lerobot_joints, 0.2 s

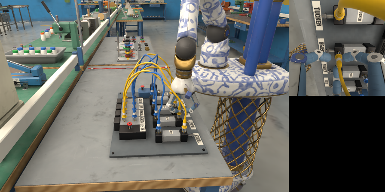R joints -36 35 22 116 -23 33 105, 298 334 880, 0 0 -100, 86 -51 0, 29, tips 0 -22 132, 20 11 133, -20 11 133. Torso joints 568. Base. Camera 479 1047 1309, -5 -89 -45, -100 5 -1
{"j1.pos": -36.5, "j2.pos": 35.1, "j3.pos": 22.0, "j4.pos": 116.2, "j5.pos": -23.4, "j6.pos": 33.1, "j7.pos": 105.1, "grip.pos": 20, "thumb_x.pos": 0.0, "thumb_y.pos": -22.4, "thumb_z.pos": 132.5, "index_x.pos": 19.5, "index_y.pos": 10.9, "index_z.pos": 132.5, "middle_x.pos": -19.8, "middle_y.pos": 10.9, "middle_z.pos": 132.8, "t1.pos": 568.3, "forward.pos": 0.0, "left.pos": 0.0, "turn_left.pos": 0.0}

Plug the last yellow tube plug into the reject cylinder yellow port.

{"j1.pos": -36.8, "j2.pos": 34.9, "j3.pos": 22.2, "j4.pos": 116.1, "j5.pos": -23.0, "j6.pos": 33.3, "j7.pos": 105.4, "grip.pos": 20, "thumb_x.pos": 0.0, "thumb_y.pos": -22.9, "thumb_z.pos": 132.8, "index_x.pos": 19.8, "index_y.pos": 11.0, "index_z.pos": 132.5, "middle_x.pos": -20.2, "middle_y.pos": 10.9, "middle_z.pos": 132.8, "t1.pos": 568.4, "forward.pos": 0.0, "left.pos": 0.0, "turn_left.pos": 0.0}
